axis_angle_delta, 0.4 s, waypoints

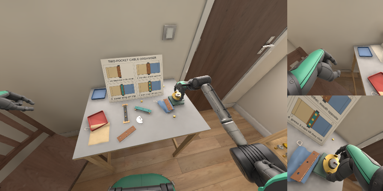R 599 -281 70, 2 1 -100, 99 14 2, 51, tips 15 1 125, 15 92 125, 6 43 74, -10 40 66, -21 39 60. L 438 486 200, 25 -37 -89, -86 -50 -3, 11, tips 15 -28 125, 15 -65 126, 7 -44 74, -10 -40 66, -21 -39 59. Base. Camera 137 -5 544, 70 -5 -71, -6 -100 1

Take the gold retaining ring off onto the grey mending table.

right position: 0.0 0.0 0.0; gripper: 2.9; thumb: 0.0 1.6 -0.1; index: 0.0 -1.7 -0.1; middle: 0.0 0.0 -0.1; ring: 0.0 0.0 -0.1; little: 0.0 -0.1 -0.1
left gripper: 1.1; thumb: 0.0 0.0 0.0; index: 0.0 0.0 0.0; middle: 0.0 0.0 -0.1; ring: 0.0 0.0 0.0; little: 0.0 0.0 0.0
base: 0.0 0.0 0.0
